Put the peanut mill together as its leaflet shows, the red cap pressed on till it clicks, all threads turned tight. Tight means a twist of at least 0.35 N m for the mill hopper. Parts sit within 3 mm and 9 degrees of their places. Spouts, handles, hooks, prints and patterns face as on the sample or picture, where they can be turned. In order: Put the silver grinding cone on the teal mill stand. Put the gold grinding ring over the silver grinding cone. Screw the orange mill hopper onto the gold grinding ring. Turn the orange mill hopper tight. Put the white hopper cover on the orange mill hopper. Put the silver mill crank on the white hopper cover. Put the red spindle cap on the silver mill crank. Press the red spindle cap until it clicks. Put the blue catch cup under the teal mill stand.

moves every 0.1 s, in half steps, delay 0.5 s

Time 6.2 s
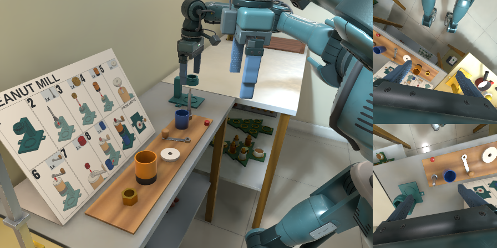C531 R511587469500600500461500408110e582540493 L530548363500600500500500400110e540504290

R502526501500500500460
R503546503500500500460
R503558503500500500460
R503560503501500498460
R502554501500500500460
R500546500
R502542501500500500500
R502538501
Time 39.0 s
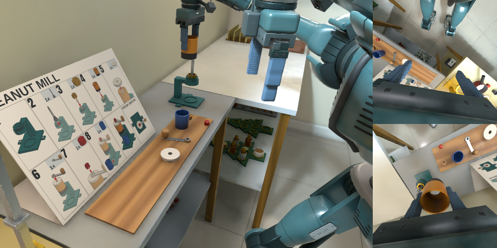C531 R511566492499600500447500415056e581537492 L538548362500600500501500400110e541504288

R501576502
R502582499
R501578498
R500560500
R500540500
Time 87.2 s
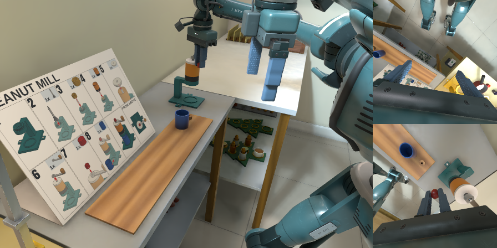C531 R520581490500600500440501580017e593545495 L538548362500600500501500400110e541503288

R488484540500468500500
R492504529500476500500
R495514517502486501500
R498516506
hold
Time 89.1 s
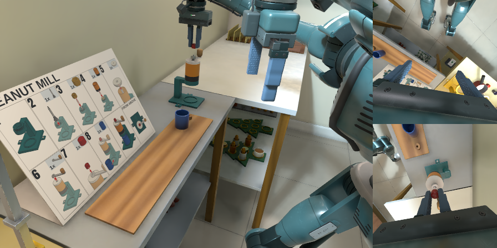C531 R515572508500600500409500540017e584543493 L538548362500600500501500400110e541503288

R500510500
R500510500
R500510500
R500510500
R500510500
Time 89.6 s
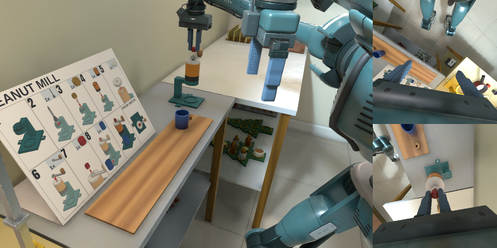C531 R515575508500600500409500541017e585544493 L538548362500600500501500400110e541503288

R500510500
R500510500
R500510500
hold
hold
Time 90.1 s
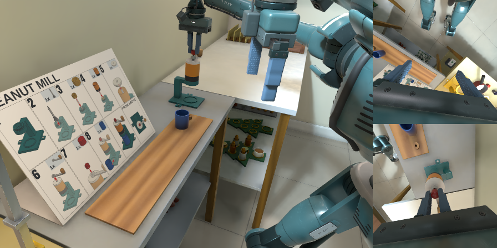C531 R515578508500600500409500541017e586544494 L538548362500600500501500400110e541503288

hold
R501502498
R499504496
R499510496
R501516498
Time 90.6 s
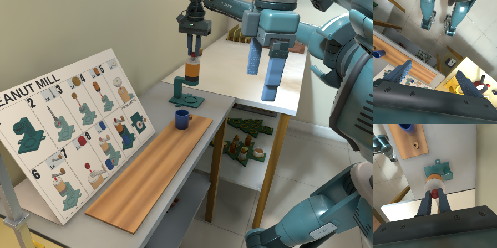C531 R515579508500600500409500541017e586545494 L538548362500600500501500400110e541503288

R502524501
R499532502
R499534502
hold
hold
R500516500495498496500
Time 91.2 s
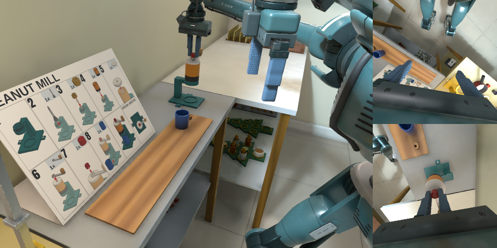C531 R515580507499600501409499541017e587545494 L538548362500600500501500400110e541503288

R499504498
R497500495496500499500
R498500493
R499500496
R500500500
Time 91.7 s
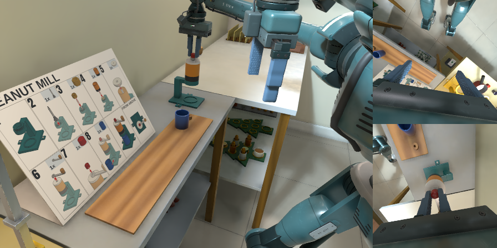C531 R515580507498600501409498541017e587545494 L539548361500600500501500400110e541503288

R501500502
R501500502
R501500502498500499500
hold
hold
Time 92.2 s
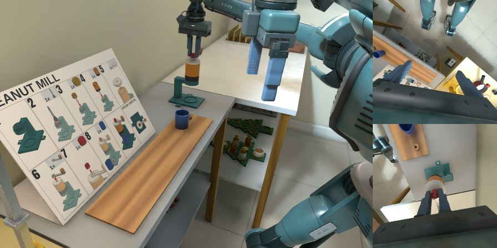C531 R515580507499600499408499540017e586545494 L538548362500600500501500400110e541503288

hold
R500500500500500500518
hold
hold
hold
hold
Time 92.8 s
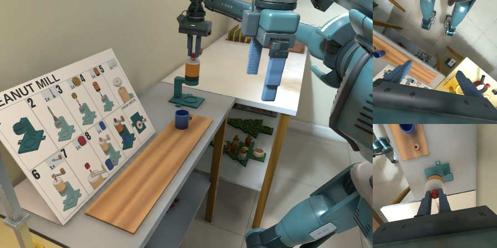C531 R515580508499600498408500540017e587545494 L538548362500600500501500400110e541503288

hold
hold
hold
R502500501502500499464
R501500502503500497500
R501502502
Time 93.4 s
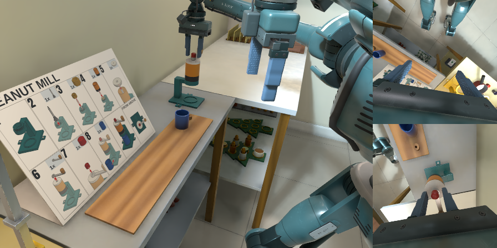C531 R515580508499600498408500540035e587545494 L538548362500600500501500400110e541503288

hold
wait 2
R499502498
R496502493502500501500
R496502491
hold
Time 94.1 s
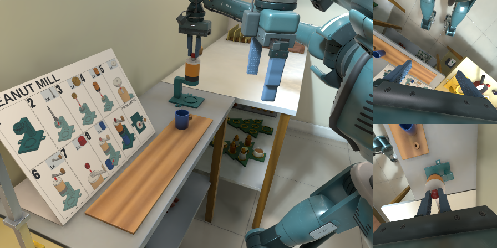C531 R515580508500600499408500540017e586545494 L538548362500600500501500400110e541503288

hold
R499502502
R501502502
R501502504498500499500
hold
hold
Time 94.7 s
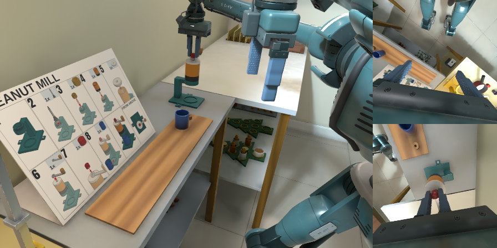C531 R515580507500600501409500540017e586545494 L538548362500600500501500400110e541503288

hold
R500502500500500500518
hold
hold
hold
